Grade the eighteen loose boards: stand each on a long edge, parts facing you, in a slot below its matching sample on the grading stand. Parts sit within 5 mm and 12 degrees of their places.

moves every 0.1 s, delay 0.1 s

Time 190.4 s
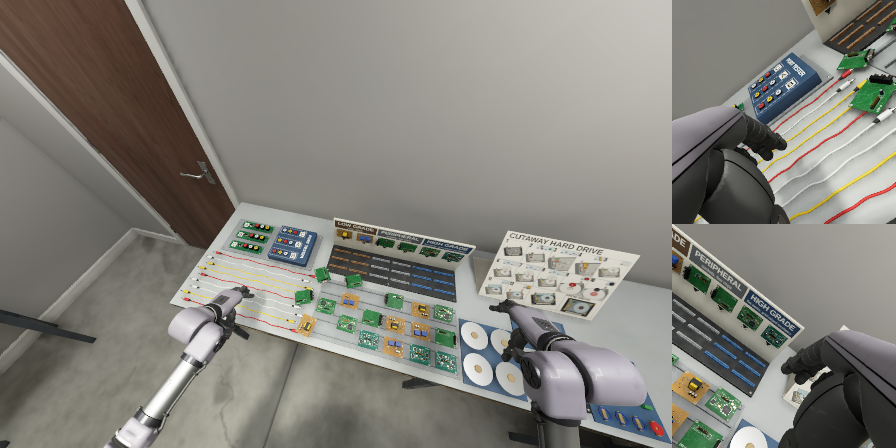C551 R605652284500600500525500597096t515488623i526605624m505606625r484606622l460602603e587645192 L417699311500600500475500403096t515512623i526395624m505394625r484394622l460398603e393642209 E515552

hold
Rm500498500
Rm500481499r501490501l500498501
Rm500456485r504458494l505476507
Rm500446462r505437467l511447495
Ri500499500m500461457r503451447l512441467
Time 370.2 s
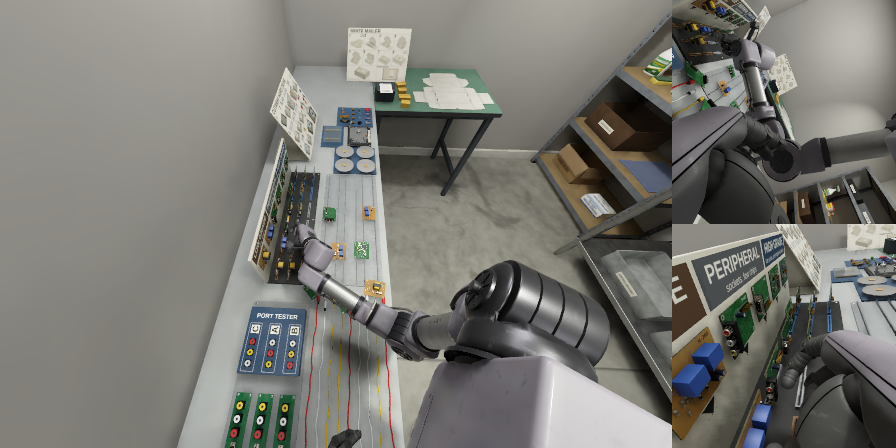C557 R460682351437578509514500599031t515514610i524578611m505543573r489540565l473537559e546653267 L513640209592478532528481406096t515512623i526395624m505394625r484394622l460398603e525622110 E443557

R555494492497503466500
R556498492497503465500
R557500492497504464500
R557503492497504463500
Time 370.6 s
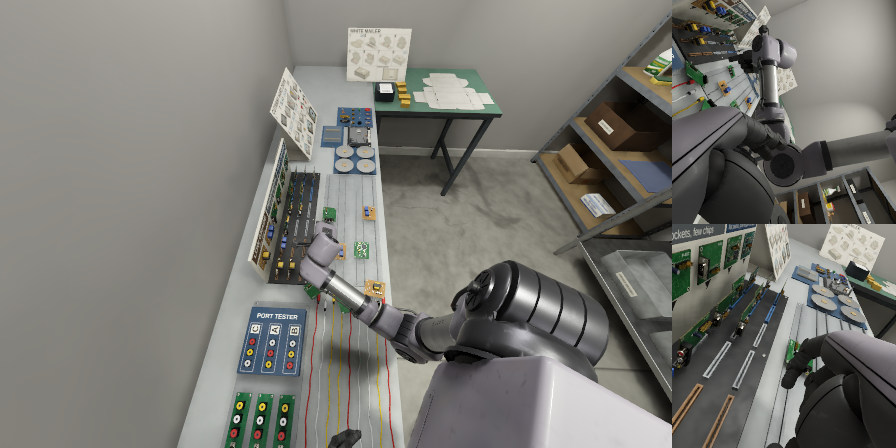C557 R486679347482598507518496598032t515514610i524578611m505544574r489540566l473538559e548653266 L513640209592478532528481406096t515512623i526395624m505394625r484394622l460398603e525622110 E443557

R555507493497504462500
R553511493496504462500
R544515494496504463500
R532516495497503467500
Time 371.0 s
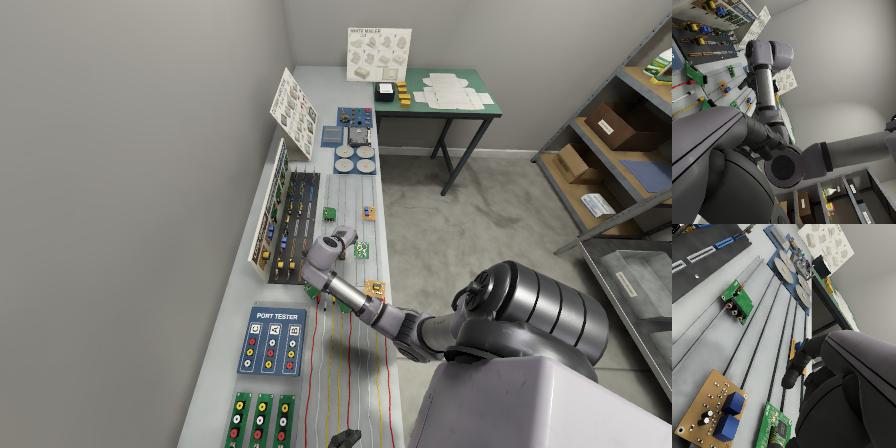C557 R515682343543590500520490597032t515514610i524578611m505544574r489540566l473538559e550653267 L513640209592478532528481406096t515512623i526395624m505394625r484394622l460398603e525622110 E443557

R517511497499502479500
hold
R501501500
hold
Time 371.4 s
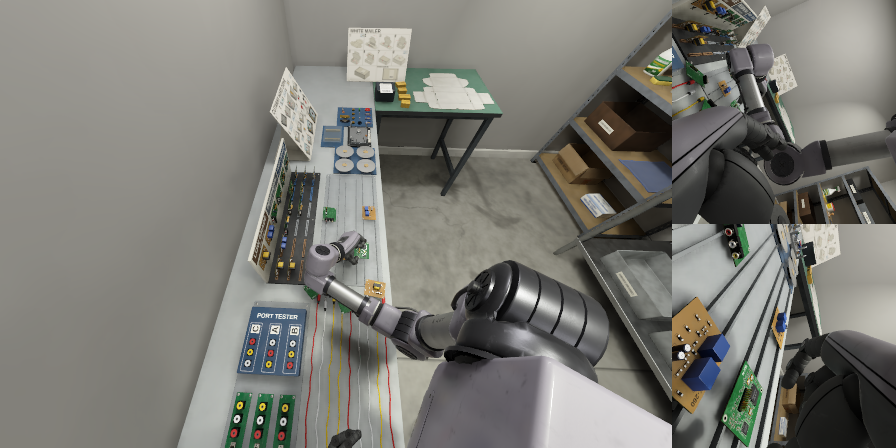C557 R522686342564577498520486597032t515514610i524578611m505544574r489540566l473538559e549653268 L513640209592478532528481406096t515512623i526395624m505394625r484394622l460398603e525622110 E443557

R501501502t500502499i500498499
R503508508t500505499i499495499
R505516514
R505519513i499496500
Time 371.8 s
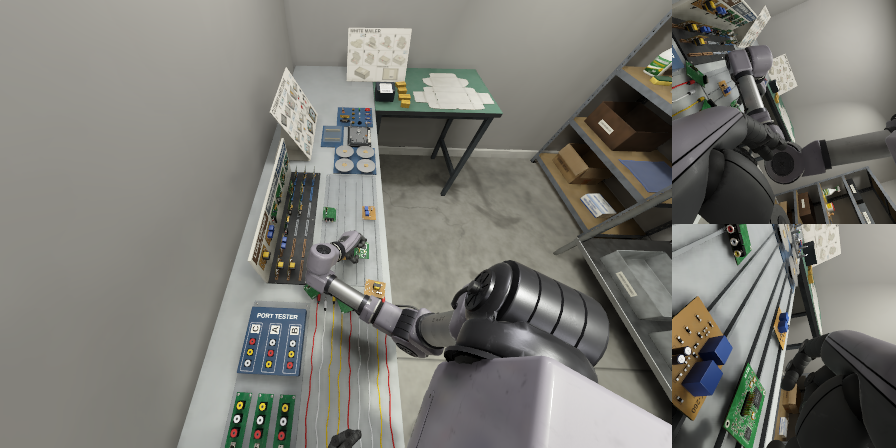C557 R523688345564577498520487597027t515517609i523575610m505544574r489540566l473538559e549653269 L513640209592478532528481406096t515512623i526395624m505394625r484394622l460398603e525622110 E443557

R503518508500500500500t500503500i500499500
R501515504t501503499i500497499
R500511501t500501500
R500506500i500499500
